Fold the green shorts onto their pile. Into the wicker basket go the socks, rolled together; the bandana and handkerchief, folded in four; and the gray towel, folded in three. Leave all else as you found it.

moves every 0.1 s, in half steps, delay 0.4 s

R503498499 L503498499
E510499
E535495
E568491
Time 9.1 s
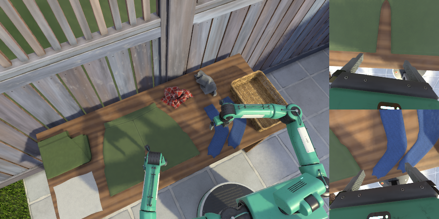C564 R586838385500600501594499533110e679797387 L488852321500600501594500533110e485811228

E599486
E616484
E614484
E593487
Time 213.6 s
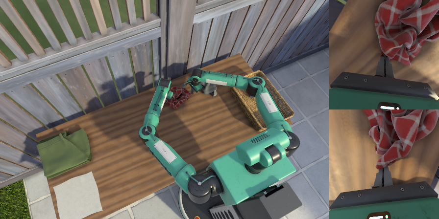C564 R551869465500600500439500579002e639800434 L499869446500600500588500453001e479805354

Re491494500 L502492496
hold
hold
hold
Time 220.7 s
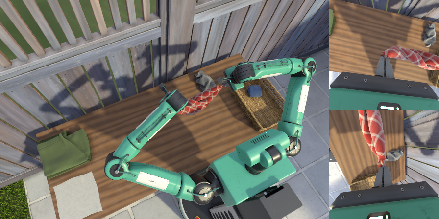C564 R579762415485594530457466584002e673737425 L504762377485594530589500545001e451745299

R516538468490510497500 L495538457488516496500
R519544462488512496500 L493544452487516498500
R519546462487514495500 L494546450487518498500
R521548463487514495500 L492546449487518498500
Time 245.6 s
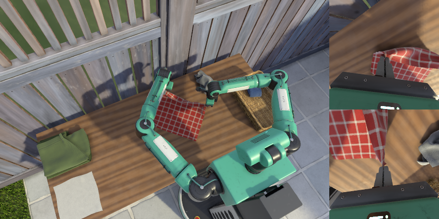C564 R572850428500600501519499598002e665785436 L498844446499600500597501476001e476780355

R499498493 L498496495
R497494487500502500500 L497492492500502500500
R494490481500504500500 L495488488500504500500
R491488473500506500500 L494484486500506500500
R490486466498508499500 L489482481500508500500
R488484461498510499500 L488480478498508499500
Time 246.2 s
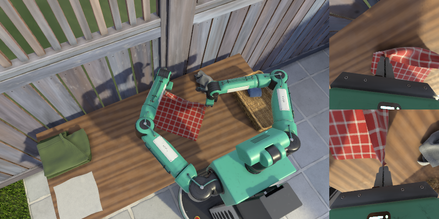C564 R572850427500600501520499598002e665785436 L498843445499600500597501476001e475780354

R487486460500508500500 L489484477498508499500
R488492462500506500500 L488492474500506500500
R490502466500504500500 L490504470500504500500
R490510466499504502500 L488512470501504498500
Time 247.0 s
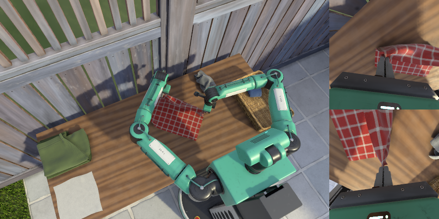C564 R567847413500600500529500596002e658785437 L493841436500600500594500467001e468779347

R493522470 L488528465
R492522471 L490528466
R492522471 L490528466
R492522471 L489526468
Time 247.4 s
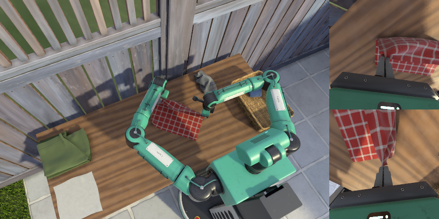C564 R565852407499600500530500595002e654788437 L491847430500600500595500467001e463780341

R492522471 L488526467
R490520470 L490528466
R493522470 L490528466
R493522470e473510495 L490526466
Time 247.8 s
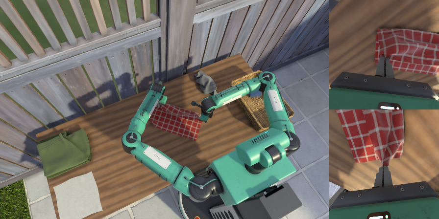C564 R563857402499600500530500595002e650791436 L488853423500600500594500467001e459783335

R492522471 L490526466
R491520473500500500500 L490528466
R492522471 L491528469e491508482
R494522472 L491526469
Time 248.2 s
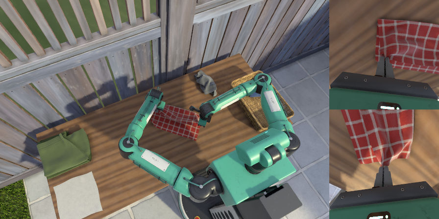C564 R561862395499600500530500596002e645794435 L486859416500600500594500467001e456786329

R495520475 L492522471
R495516479 L493520474
R496510485 L496512482
R499506488 L499508488
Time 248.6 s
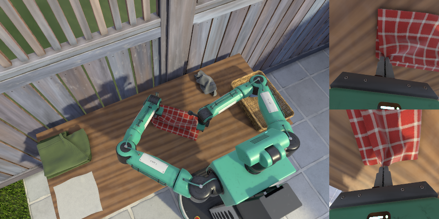C564 R559867390500600500530500596002e640797434 L483865409500600500594500467001e453788324

hold
hold
hold
hold
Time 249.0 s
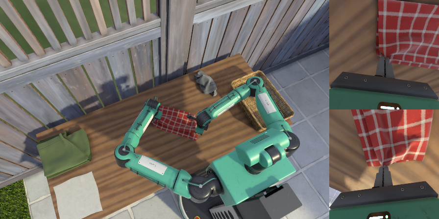C564 R558870386500600500530500596002e637800433 L482869405500600500594500467001e451789321

hold
hold
R504498500 L504496500
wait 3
R500502496 L500502496
R499504493 L499504493
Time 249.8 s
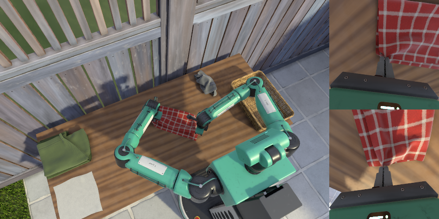C564 R558870386500600500530500596002e638800433 L482869405500600500594500467001e452789321

R498508490 L497508487
R496510489 L497510483
R497510487 L498512481
R497510487499500497500 L497512483
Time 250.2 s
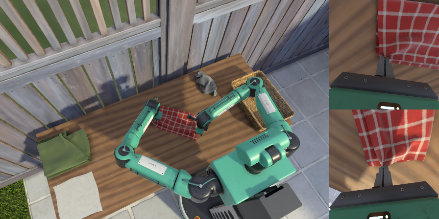C564 R558871386500600500530500596002e637800433 L482870405500600500594500467001e451790320

R497510487 L498512486
R498512490500500500500 L498514486
R501514494 L500516491
R503514499 L504516497
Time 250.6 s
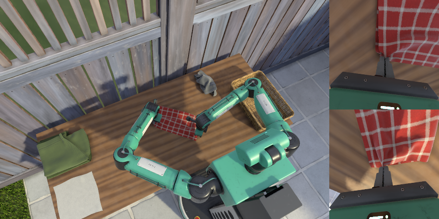C564 R557873384500600500530500596002e635802433 L481872402500600500594500467001e451790318

R504512502 L506514501
R504510502 L504510500
L503504499
hold
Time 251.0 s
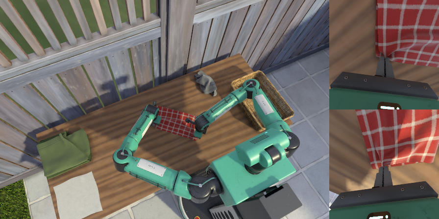C564 R556876382501600500530500596002e634804432 L480876400500600500594500467001e450792316

hold
R502498496500500500510 L500498500500502500510
R501498494500500500520 L496498503500502500520
R498498490 L492498503
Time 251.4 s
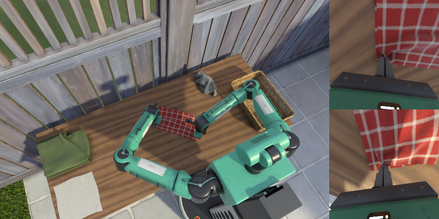C564 R556878383500600500530500596002e634805432 L481878400500600500594500467001e450793317

R497498487500500500515 L490496502502500501515
R496498485 L489496504
R498496486502502501507 L491496504500500500507
R498490490 L494488504e503492508
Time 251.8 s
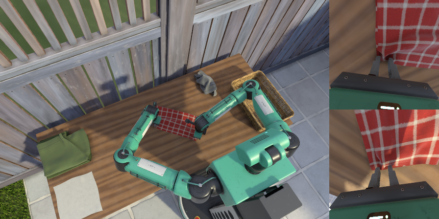C564 R556878382501600500530500596022e633805431 L480878401500600500594500466021e450793317

R499480493 L495478502e500486504
R501466494 L495464502
R503456495 L498456499
R503452499 L500452500
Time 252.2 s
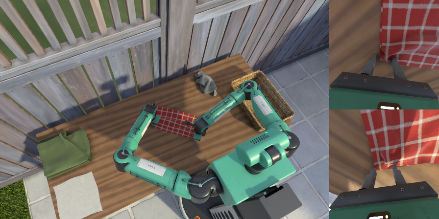C564 R555877379500600500531500595044e631805431 L477877401500600500594500467043e450793317

R508454502e507472508 L500454500
R523456512e525466513 L498456499
R542458523500500500503 L497460496499500502503
R556460531 L496462496
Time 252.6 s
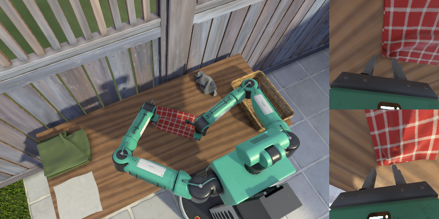C564 R555869378500600500531500595044e630801432 L476869402500600500594500467043e449789316

R562460533500500500503 L494464495500500500503
R563460534 L494466495
R563462534 L494466495
R563462534 L494464495
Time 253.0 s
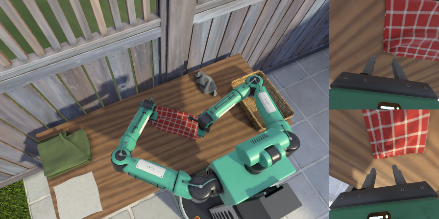C564 R562860383500600500531500595047e639795435 L475861401500600500594500466046e449785314

R562462533 L494466495
R551470528 L494474495
R538478519500500500503 L496480496500500500503
R518488509 L499488497
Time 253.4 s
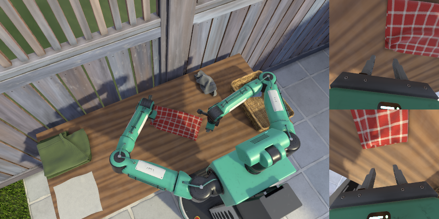C564 R575852390500600500530500595048e656789436 L473854400500600500594500466047e448783312

hold
hold
hold
R503498499
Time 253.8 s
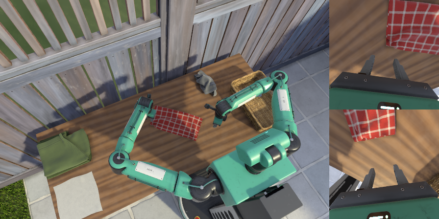C564 R583847395500600500531500595051e667786436 L472850400500600500594500466050e447781311

hold
hold
hold
R495502502500494500500 L505500498502500501500e500496504
R486504506500488500500 L512502499e501496507
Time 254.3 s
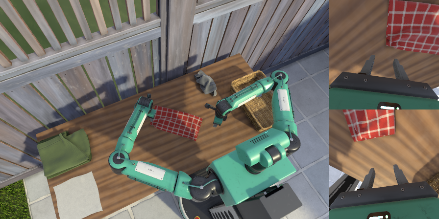C564 R583847395500600500531500595051e667786436 L472850400500600500594500466050e447781311

R473508513499480502500e483500503 L521506497
R463512520498472504500e479502503 L530508497503500499500
R458514521500466504500e476504504 L537510498
R455514522500464504500 L538512497503500499500
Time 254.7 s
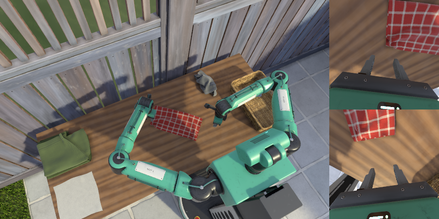C564 R582848396500600500527500596051e666786436 L473850400500600501594500466050e447780311

R454512524498464504500 L538510497503500499500
R454514524498464504500 L538510497503500499500
R454514524499464506500 L539510497505500498500
R454514524499464506500 L538512497
